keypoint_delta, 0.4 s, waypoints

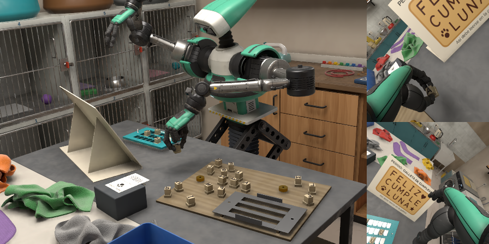R -255 242 1793, 0 100 0, -83 0 -56, 96, tips 15 -12 123, 21 106 124, 4 106 125, -13 107 122, -28 104 102. L -57 573 1462, 1 100 0, 94 0 33, 15, tips 15 -33 124, 24 -63 125, 6 -62 125, -10 -43 56, -22 -42 51. Base. Camera 667, -2 32 95, 100 6 0

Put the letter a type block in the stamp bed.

R500500500 L445505644483500501515500501t501486496i499507498m499508497r500501500l501500500 B500500500
